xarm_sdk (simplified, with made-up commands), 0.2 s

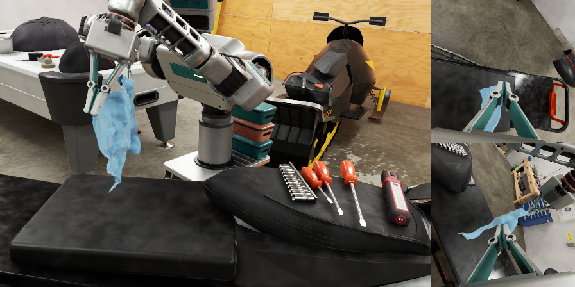R 653 251 1093, 47 73 -50, 52 23 82, 1. L 835 418 1090, 46 9 -88, 62 -74 25, 1. Camera 1188 1149 1340, -66 -65 -39, -72 70 4
right.set_servo_cartesian([653.5, 250.5, 1092.9, 121.1, -15.7, 138.1])
right.set_gripper_position(5)
left.set_servo_cartesian([834.9, 418.1, 1089.5, 164.3, -23.5, 46.5])
left.set_gripper_position(8)

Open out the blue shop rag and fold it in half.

right.set_servo_cartesian([653.5, 250.4, 1092.8, 121.1, -15.7, 138.1])
right.set_gripper_position(2)
left.set_servo_cartesian([834.9, 418.0, 1089.5, 164.3, -23.5, 46.3])
left.set_gripper_position(0)
